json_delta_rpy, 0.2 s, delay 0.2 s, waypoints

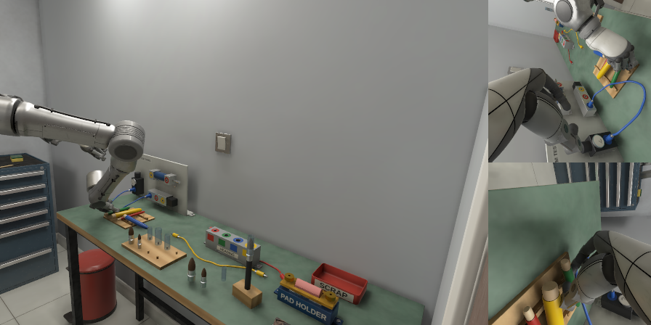R 551 -73 26, 67 -7 -74, -18 95 -25, 4, tips 17 36 122, 18 65 124, 7 49 68, -11 47 60. L 582 80 244, 64 2 -77, -4 100 0, 13, tips 16 -29 122, 18 -71 123, 7 -47 80, -10 -44 71. Base. Camera -74 -1258 567, 78 58 -22, 61 -79 6

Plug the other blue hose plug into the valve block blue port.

{"right": {"position": {"x": 0.1, "y": -1.1, "z": -2.1}, "rotation": {"roll": 0.3, "pitch": 0.5, "yaw": -0.2}, "grip": 0.09, "thumb": {"thumb_x": -0.1, "thumb_y": -3.6, "thumb_z": 0.2}, "index": {"index_x": 0.0, "index_y": 3.4, "index_z": -0.1}, "middle": {"middle_x": 0.0, "middle_y": -1.3, "middle_z": 1.1}, "ring": {"ring_x": 0.0, "ring_y": -0.6, "ring_z": 0.4}}, "left": {"position": {"x": 0.5, "y": -0.3, "z": -0.1}, "rotation": {"roll": 0.5, "pitch": 0.1, "yaw": 0.2}, "thumb": {"thumb_x": -0.3, "thumb_y": -0.3, "thumb_z": 0.0}, "index": {"index_x": -0.2, "index_y": 0.1, "index_z": -0.2}, "middle": {"middle_x": 0.0, "middle_y": -0.9, "middle_z": -1.2}, "ring": {"ring_x": 0.0, "ring_y": -0.2, "ring_z": -0.7}}, "base": {"forward": -0.1, "left": 0.6, "turn_left": 0.0}}
